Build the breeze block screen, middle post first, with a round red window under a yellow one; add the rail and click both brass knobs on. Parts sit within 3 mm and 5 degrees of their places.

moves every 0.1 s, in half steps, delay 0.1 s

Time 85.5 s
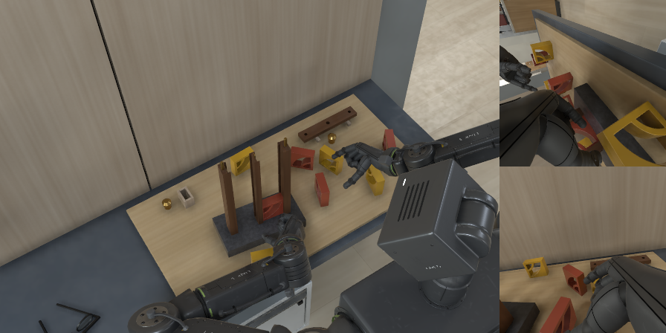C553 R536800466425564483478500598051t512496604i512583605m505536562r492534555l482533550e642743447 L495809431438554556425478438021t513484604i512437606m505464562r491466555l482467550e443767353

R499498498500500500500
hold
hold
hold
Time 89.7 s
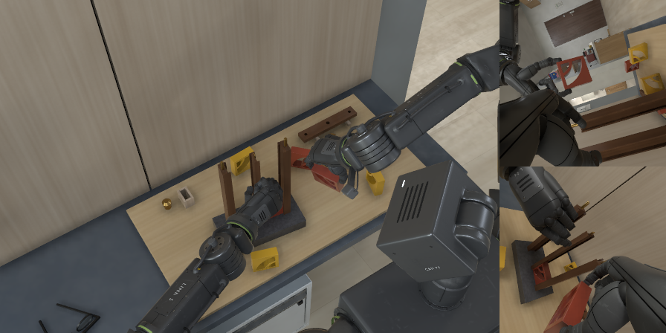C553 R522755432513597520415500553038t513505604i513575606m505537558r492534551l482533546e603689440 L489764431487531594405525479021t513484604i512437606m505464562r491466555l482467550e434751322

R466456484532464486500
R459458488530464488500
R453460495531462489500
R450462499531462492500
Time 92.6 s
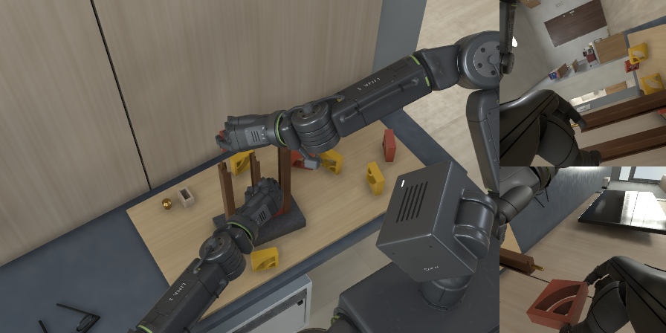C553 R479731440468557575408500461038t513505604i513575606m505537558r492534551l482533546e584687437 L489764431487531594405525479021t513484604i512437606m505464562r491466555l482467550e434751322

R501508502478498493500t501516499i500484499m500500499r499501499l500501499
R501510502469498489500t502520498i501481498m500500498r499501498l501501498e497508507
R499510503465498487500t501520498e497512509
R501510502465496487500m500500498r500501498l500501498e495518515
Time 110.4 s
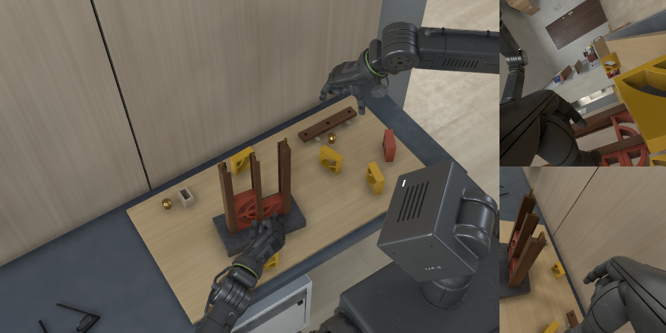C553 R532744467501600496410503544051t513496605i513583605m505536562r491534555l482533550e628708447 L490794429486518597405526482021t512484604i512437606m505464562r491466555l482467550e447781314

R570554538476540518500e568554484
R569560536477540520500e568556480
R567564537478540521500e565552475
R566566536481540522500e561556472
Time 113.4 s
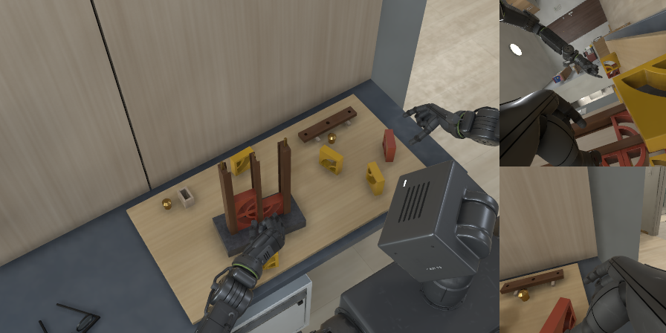C553 R581801497424565498498500600051t513496605i513583605m505536562r491534555l482533550e663743426 L490795429486518597405526482021t512484604i512437606m505464562r491466555l482467550e447781314

hold
R489510498t500502500i500498500
R475522495t500501500i500499500
R462534494
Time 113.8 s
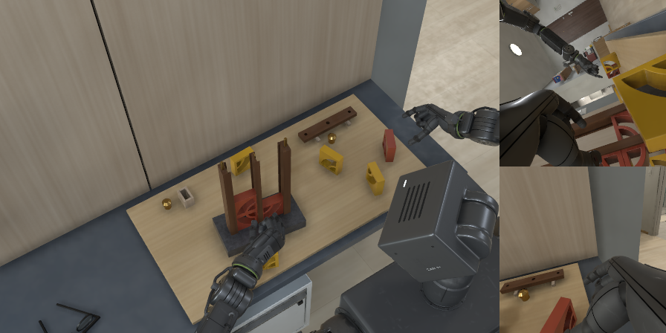C553 R580801497424565498498500600050t513497605i513582605m505536562r491534555l482533550e663743427 L490795429486518597405526482021t512484604i512437606m505464562r491466555l482467550e447781314

R454538492t500501500i500499500
R457538492t500505500i500495500
R462532494
R475522495501500502500t500504500i500496500
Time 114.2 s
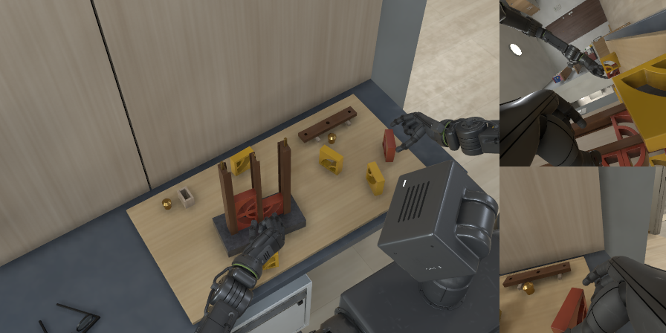C553 R573808496424565498498500600044t513500605i513578606m505536562r491534555l482533550e658743433 L490795429486518597405526482021t512484604i512437606m505464562r491466555l482467550e447781314

Rt500504500i500496500
Rt500504500i500496500
R499498498t500504500i500496500
Rt500501500i500498500
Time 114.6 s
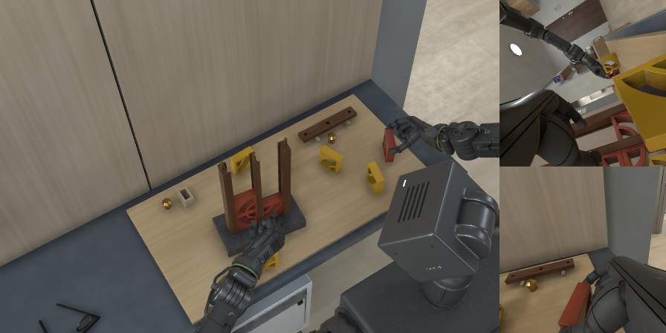C553 R570810496423564498498500600039t513504605i513574605m505536562r491534555l482533550e656745435 L490795429486518597405526482021t512484604i512437606m505464562r491466555l482467550e447781314

Rt500508500i500491500m500500499r500500499l500500499
Rt501516499i501484499m500500497r500500497l500500498
Rt501519499i501482499
R501486497t501515499i501485499m500500497l501500498 L499492498501500494500t500504500i500496499
R499460498t501512500i501488500m500500497r500500498l501500498 L498474504504500483500t500509500i500491499
R495432496499496496500t501510500i501490500r500500498e516480485 L497456507505500471500t500514501i500486500
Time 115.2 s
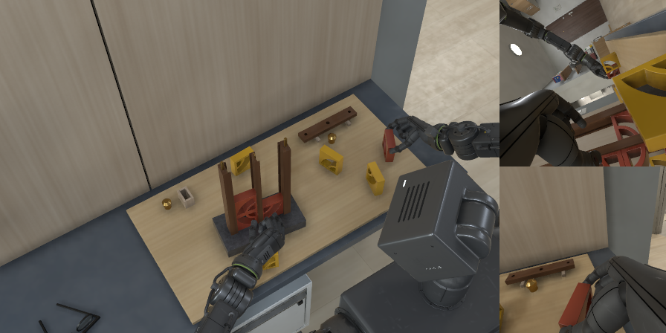C553 R570810496424564498498500600037t513505605i513573605m505536559r491534553l482533547e656744435 L490794429486518597405526482022t512485604i512437606m505464562r491466555l482467550e447781314

R485416488501490490500t500508500i500492500m500500497r500500498l500500498 L497448507508502464500t500517500i500483500
R478414481501482483500t500507500i500493500r500500498l500500498 L497448507506500462500t500518499i500483499
R468412473502476477500t500506500i500494500m500501498r500501498l500501499 L497448509506500462500
R461408466503470472500t501506500m500501500 L497442509507500460500
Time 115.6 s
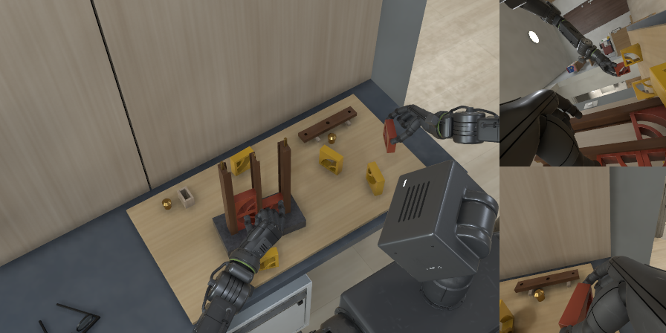C553 R569798495427568496494500600037t512505605i512573605m505536555r492534550l482533545e659741433 L490787430490517598411543483051t512504605i512416605m505464562r491466555l482467550e447782315

R457404459505466468500t501505500r500501500 L498440511509500458500
R454400458506464465500i501495500m500500502l500500501 L497442509509500458500
R454398458509464466500r500500501 L497456507507500467500
R454398458510464467500i500495500
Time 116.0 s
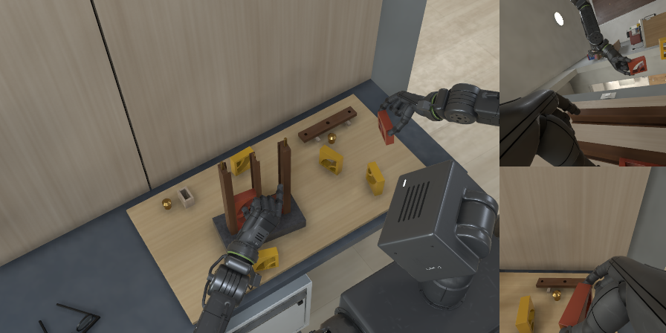C553 R563785490439578488479500598038t513504605i512573605m505537555r492535549l482534545e658737434 L489779432493515599422561485060t512510603i512412604m505464562r491466555l482467550e450786316

R455400460513464468500t500505500r500500501 L500488500
R455400460513466468500m500500501
R455400460515466469500l500500501
R454400458516466470500
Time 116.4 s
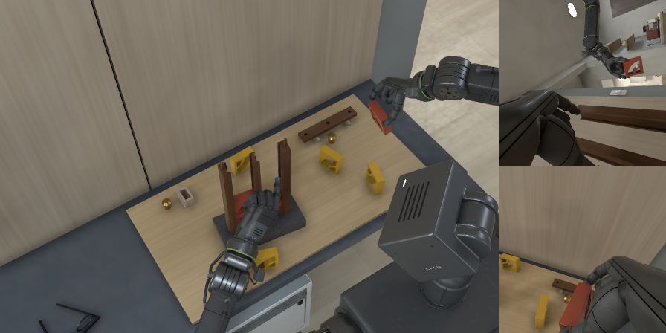C553 R556767483461590482458500591038t513504604i512573605m505537557r492535551l482534546e652729439 L489774433495514599430570487060t512510603i512412604m505464562r491466555l482467550e451788317

R454400458519466471500
R454400458520466472500
R454404458520466472500
R455408460521466474500
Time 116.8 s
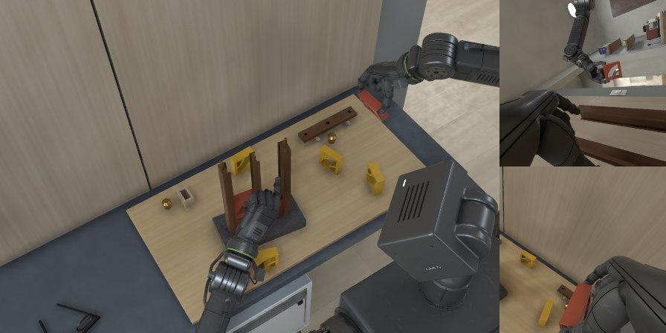C553 R548750476481597486441500580038t513504604i512573605m505537557r492535551l482534546e643719443 L489774433495514599430570487060t512510603i512412604m505464562r491466555l482467550e451788317

R455416460524466475500e439432506
R453422461525466476500e439434502
R453432461526466478500e441438498
R453440461527466480500e443442494
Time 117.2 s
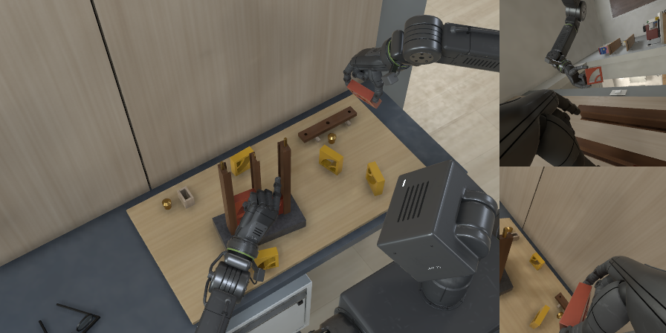C553 R542738471496600495428500569038t513504604i512573605m505537557r492535551l482534546e633708444 L489774433495514599430570487060t512510603i512412604m505464562r491466555l482467550e451788317

R454448463528466481500e448440486
R453458464528468481500e449444483
R454466466530468483500e452452486
R452476467531466485500e453464490
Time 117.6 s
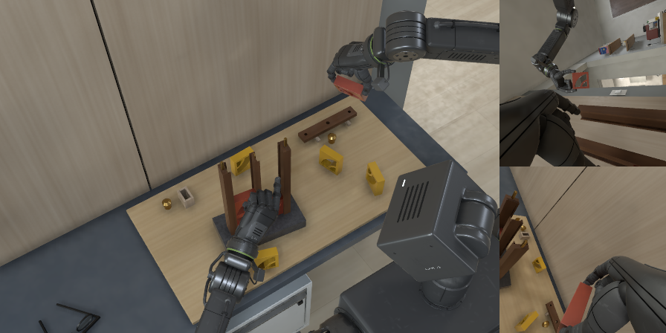C553 R535728466508599512415500553038t513504604i512573605m505537557r492535551l482534546e624698443 L489774433495514599430570487060t512510603i512412604m505464562r491466555l482467550e451788317

R453484468532466486500
R453494468533466488500
R453500468534466490500
R453506471533466493500
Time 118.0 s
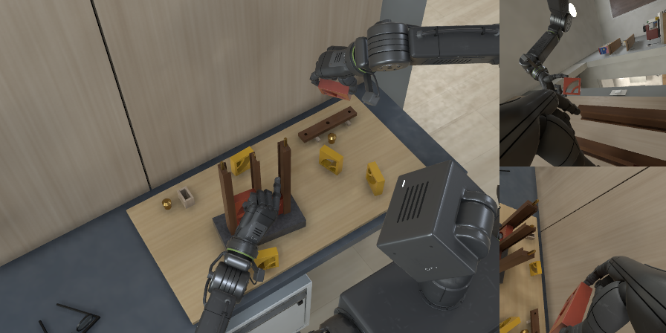C553 R525724461513593534406500534038t513504604i512573605m505537557r492535551l482534546e617692441 L489774433495514599430570487060t512510603i512412604m505464562r491466555l482467550e451788317

R453510471534466494500
R454514473534466494500
R454514473534466497500
R454514473534466497500
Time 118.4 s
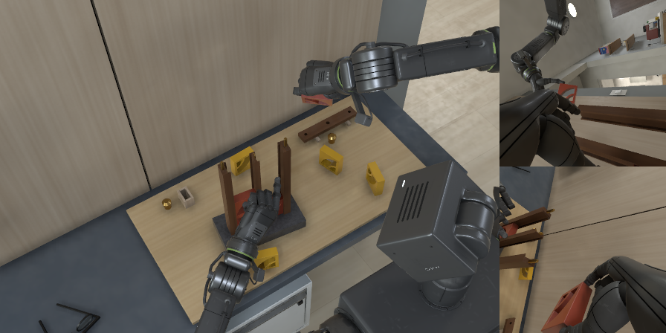C553 R518725457509585551401500517038t513504604i512573605m505537557r492535551l482534546e611690441 L489774433495514599430570487060t512510603i512412604m505464562r491466555l482467550e451788317

R455512472533466500500
R455512472534466501500
R455512472534466504500
R456514473535466506500
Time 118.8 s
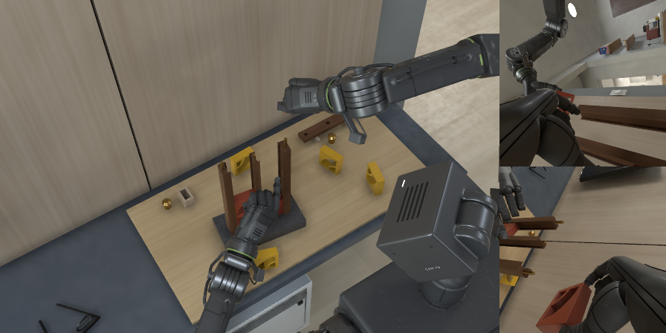C553 R508727453497572570400500495038t513504604i512573605m505537557r492535551l482534546e606690441 L489774433495514599430570487060t512510603i512412604m505464562r491466555l482467550e451788317

R458516475535466506500
R458514475534466509500
R459514477533468510500
R461514477530470509500
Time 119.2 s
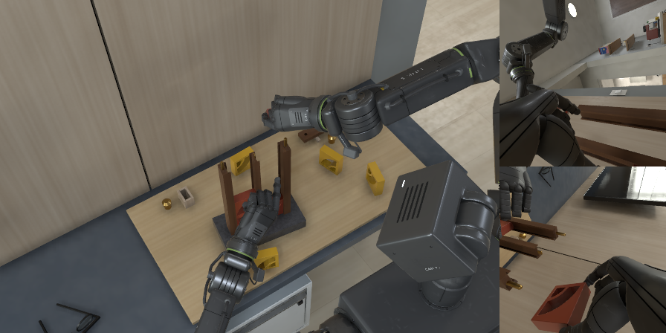C553 R500729449480556580403500476038t513504604i512573605m505537557r492535551l482534546e602692443 L489774433495514599430570487060t512510603i512412604m505464562r491466555l482467550e451788317

R472510483523476509500t499504500i501496500
R483504489
hold
R501498497
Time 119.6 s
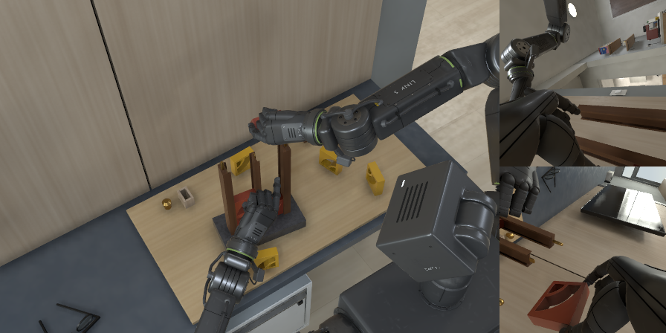C553 R494731446465543583408500462039t513504604i513573605m505537557r492535551l482534546e599695445 L489774433495514599430570487060t512510603i512412604m505464562r491466555l482467550e451788317

hold
hold
hold
hold
